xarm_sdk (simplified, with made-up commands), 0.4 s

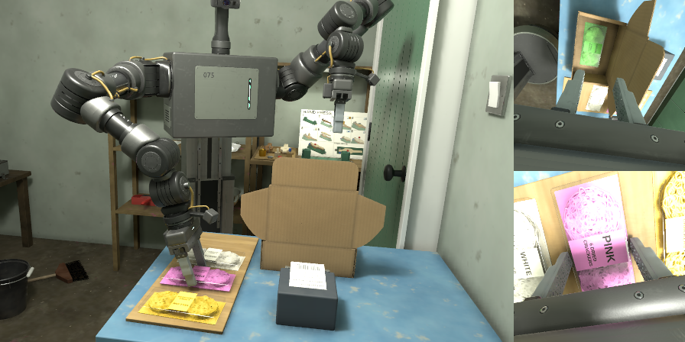R 567 -203 852, 15 27 -95, 87 -49 0, 79. L 523 179 1183, 12 -7 -99, 87 -48 14, 40. Base. Camera 1446 -424 1329, -90 37 -24, 37 93 5
right.set_servo_cartesian([567.0, -203.3, 852.0, -179.7, -17.8, 60.3])
right.set_gripper_position(607)
left.set_servo_cartesian([522.6, 179.0, 1182.7, 172.0, 0.0, 61.2])
left.set_gripper_position(306)
base.move(0.0, 0.0, 0.0)

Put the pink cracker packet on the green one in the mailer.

right.set_servo_cartesian([523.9, -182.1, 904.4, -179.8, -17.9, 60.8])
right.set_gripper_position(594)
left.set_servo_cartesian([522.3, 179.2, 1183.1, 171.9, 0.0, 61.2])
base.move(0.1, 0.0, 0.0)
